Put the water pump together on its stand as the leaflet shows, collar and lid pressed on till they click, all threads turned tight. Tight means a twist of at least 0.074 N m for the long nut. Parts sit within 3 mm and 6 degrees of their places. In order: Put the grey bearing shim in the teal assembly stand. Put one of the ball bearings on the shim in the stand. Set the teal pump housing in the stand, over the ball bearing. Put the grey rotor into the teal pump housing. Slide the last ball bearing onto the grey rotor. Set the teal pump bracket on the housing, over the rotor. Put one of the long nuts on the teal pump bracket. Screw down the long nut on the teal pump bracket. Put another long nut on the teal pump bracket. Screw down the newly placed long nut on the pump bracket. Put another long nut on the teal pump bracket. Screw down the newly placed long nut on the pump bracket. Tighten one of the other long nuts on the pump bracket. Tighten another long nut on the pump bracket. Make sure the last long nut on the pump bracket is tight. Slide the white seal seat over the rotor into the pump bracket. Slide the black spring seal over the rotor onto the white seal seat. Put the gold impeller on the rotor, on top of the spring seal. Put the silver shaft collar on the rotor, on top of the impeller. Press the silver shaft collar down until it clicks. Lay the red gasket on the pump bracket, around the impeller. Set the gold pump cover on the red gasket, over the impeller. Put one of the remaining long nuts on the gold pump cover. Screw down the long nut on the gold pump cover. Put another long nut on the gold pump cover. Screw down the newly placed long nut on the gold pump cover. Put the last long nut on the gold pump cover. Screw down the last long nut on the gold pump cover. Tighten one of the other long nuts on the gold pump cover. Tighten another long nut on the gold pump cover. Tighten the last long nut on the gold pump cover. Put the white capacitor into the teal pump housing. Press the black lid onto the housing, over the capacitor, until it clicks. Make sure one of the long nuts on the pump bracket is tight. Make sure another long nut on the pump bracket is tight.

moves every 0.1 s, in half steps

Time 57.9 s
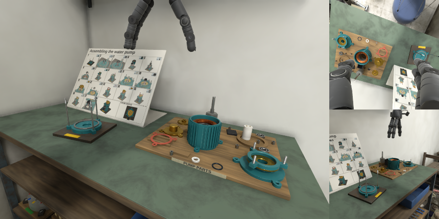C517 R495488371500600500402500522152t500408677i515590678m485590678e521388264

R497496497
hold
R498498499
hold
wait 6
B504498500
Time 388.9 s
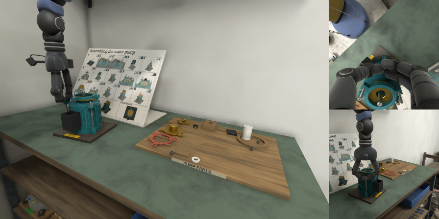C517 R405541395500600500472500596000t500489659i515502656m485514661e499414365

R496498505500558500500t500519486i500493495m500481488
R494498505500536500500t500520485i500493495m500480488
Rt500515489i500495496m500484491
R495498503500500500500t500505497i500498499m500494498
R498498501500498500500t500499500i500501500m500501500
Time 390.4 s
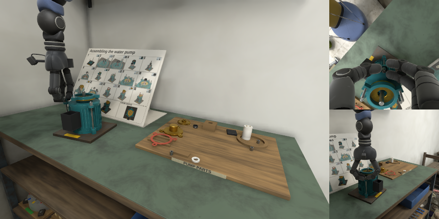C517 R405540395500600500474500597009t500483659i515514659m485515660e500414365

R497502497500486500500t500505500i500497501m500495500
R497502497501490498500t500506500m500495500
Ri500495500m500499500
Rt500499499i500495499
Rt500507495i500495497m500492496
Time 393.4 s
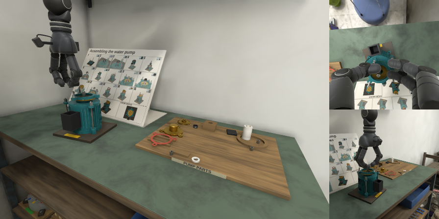C517 R415525393500600500414499551014t500481659i515517660m485518661e507398360

R539480489499406498500
R539492489498408499500e530476477
R539502487500408500500e532478476
R539510489500410500500e525484480
R537518488500412500500e520492483
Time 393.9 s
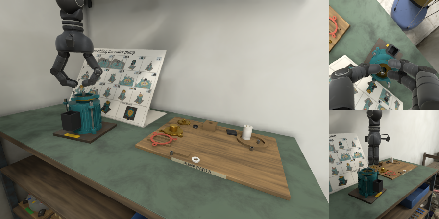C517 R426526390500600500405500468014t500481659i515517660m485518661e514390355

R537528486498412499500e514492487
R537534488500414500500e507486492
R530534490500424500500e506492493
R524528490500440500500e511504493
R512516493500466500500
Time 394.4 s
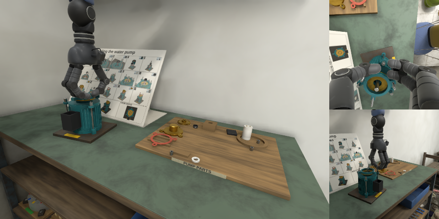C517 R435534387500600499447499415014t500481659i515517660m485518661e517388353

R503504497
hold
hold
R502506499502476501500e518536489
R507514498502454501500
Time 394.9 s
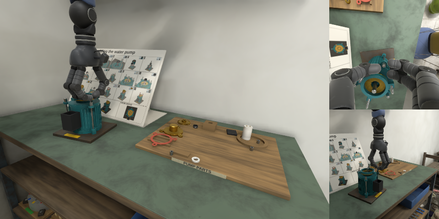C517 R436536387500600500459500409014t500481659i515517660m485518661e518391352

R507526498500462500500
R502526501501482498500
R499520498
hold
hold
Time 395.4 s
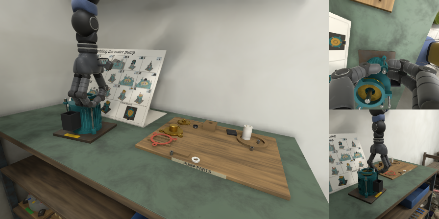C517 R437541387500600500471500404014t500481659i515517660m485518661e518395352

hold
Rt500501500m500499500
R496498499t500504498i500498499m500497498
Rt500504500i500497500m500496499
Rt500504500i500495500m500495500
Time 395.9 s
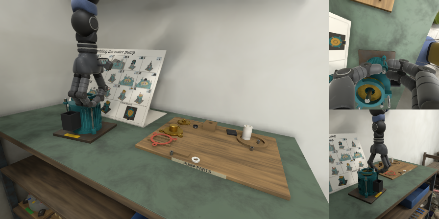C517 R437541387500600500471500404008t500484658i515515660m485515659e518395352

Rt500503501m500496501
Rt500503500i500495500m500495500
Rt500504500i500495500m500500499
Rt500499500i500495500m500501499
Rt500503498i500498499m500495498
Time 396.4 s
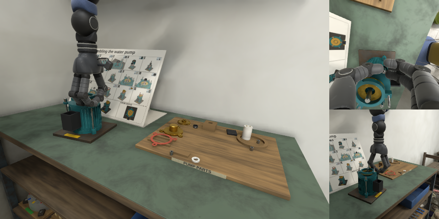C517 R437541387500600500471500404001t500487659i515508660m485513660e518395352

Rt500510493i500493495m500489495
Rt500516489i500489492m500484492
Rt500517488m500483491
R497498497500502500500t500518487i500493496m500481490
R497498495500518500500t500520485i500493496m500479488
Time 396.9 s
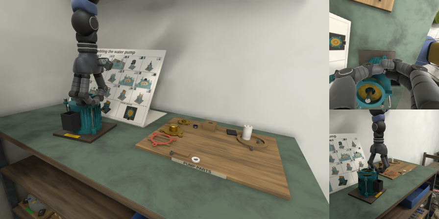C517 R437541387500600500469500405000t500488659i515501655m485513661e518395352

R495498494500536500500
R496498493500544500500t500521485i500492496m500478488
R494498492500546500500
R493498494500546500500
R493498494500542500500
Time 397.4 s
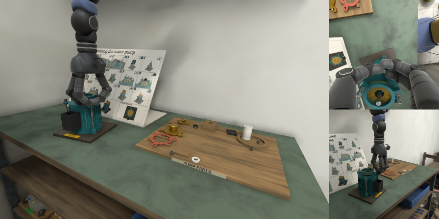C517 R436541387500600500434499425000t500488659i515500656m485513661e521399351

R493498494500526500500t500522484i500492495m500477487
Rt500517489i500494496m500482491
R495500496500500500500t500506496i500498498m500494497
R497500497501496498500t500499500i500501500m500501500
R497498497501496498500t500498500i500502500m500503500
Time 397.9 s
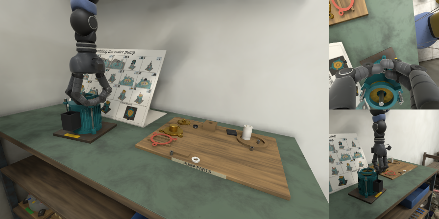C517 R436541386500600500429500429000t500487659i515500656m485513661e521400350

R497496497500498500500t500497500i500504500m500504500
R497494497500510500500t500496500i500505500m500505500
R497496497500522500500t500496499i500511502m500502499e500502500
R496498499500516500500t500498499i500510503m500499499
Rt500500499i500508503
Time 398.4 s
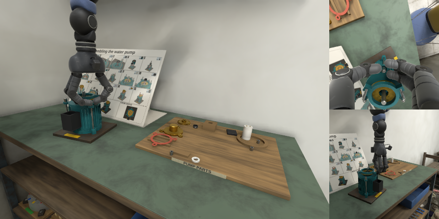C517 R436541386500600500423500436009t500482659i515511658m485517661e521399351

Rt500501500
Ri500503501
R499496498500498500500
R501498498500484500500i500501501
R500500500500470500500t500505500i500496501m500495500
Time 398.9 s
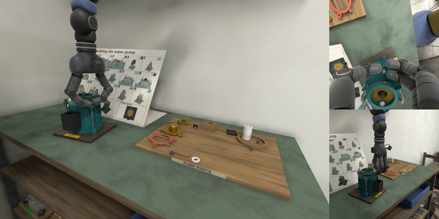C517 R436541386500600500428499430009t500483659i515515660m485515660e521399350

R500500500500476500500
R498498499t500505500i500495500m500494500
Rt500499500i500495500m500500499
Rt500506496i500495497m500493496
Rt500512491i500491494m500488493
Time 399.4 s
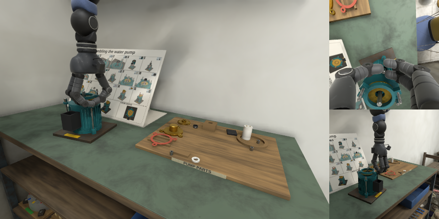C517 R436541386500600499434499425000t500487659i515507659m485513661e521399351

R498498499500504500500t500511493i500494495m500489494
R496496499501520498500t500510494i500497498m500489495
R495496496501536498500
R493498496500544500500m500488494
R493498496500544500500t500511493i500497500m500486493
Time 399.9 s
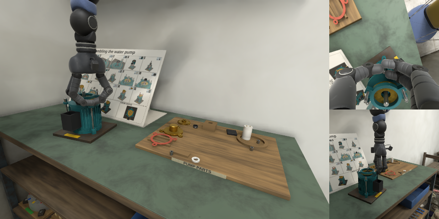C517 R436541386500600499416499446000t500488659i515503656m485513661e522401350

R494498498500526500500t500513491i500496498m500485492
Rt500511493m500488494e500496500
R496498499t500504498i500500499m500496498
R496498499500498500500t500499500i500502500m500501500
R496496499500496500500t500498500i500504500m500502500
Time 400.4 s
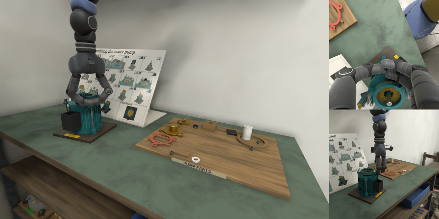C517 R436541386500600499413499451000t500487659i515503656m485514661e522401350

R498494499501488498500t500496500i500504500m500504500
R500494500501456498500t500496500i500504500m500504500
R501496502500424500500i500506501m500501500e498484501
R503498503500408500500t500499500i500507503e494476505
R503498503500408500500i500506503m500498499
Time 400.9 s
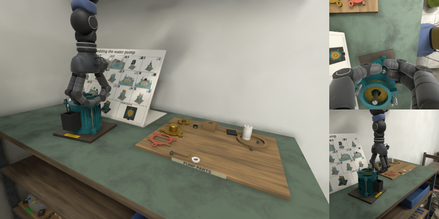C517 R437540387500600500453500412008t500483659i515511658m485516661e520398351

R501496504500438500500i500504503
R500500500500476500500i500503502
R498496499
R499498498500500500500
hold
hold
